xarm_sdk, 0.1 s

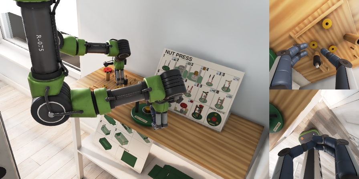R 422 -255 177, 0 0 -100, -28 -96 0, 0, tips 0 -4 128, 12 4 130, -12 5 130. L 532 239 70, 0 0 -100, 26 96 0, 35, tips 0 26 145, 12 -26 147, -12 -26 146. Base. Camera -32 -770 770, 47 69 -55, 85 -52 7
right.set_servo_cartesian([422.4, -255.0, 176.9, -179.8, -0.2, -16.5])
right.set_gripper_position(0)
right.move_thumb(0.0, -4.2, 128.1)
right.move_index(11.5, 3.8, 130.4)
right.move_middle(-11.5, 5.4, 130.4)
left.set_servo_cartesian([532.1, 239.0, 70.3, -179.8, 0.0, 164.7])
left.set_gripper_position(236)
left.move_thumb(0.0, 26.4, 145.1)
left.move_index(11.5, -25.8, 147.1)
left.move_middle(-11.5, -25.5, 146.3)
base.move(0.0, 0.0, 0.0)

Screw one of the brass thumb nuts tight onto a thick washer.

right.set_servo_cartesian([422.1, -254.9, 177.0, -179.7, -0.1, -16.5])
right.move_thumb(0.0, -3.8, 128.1)
right.move_index(11.5, 3.6, 129.6)
right.move_middle(-11.5, 4.8, 130.1)
left.set_servo_cartesian([532.9, 239.3, 63.0, -179.8, -0.1, 165.1])
left.move_thumb(0.0, 26.5, 145.1)
left.move_index(11.5, -25.7, 147.2)
left.move_middle(-11.5, -25.1, 146.4)
base.move(-0.1, 0.1, 0.0)
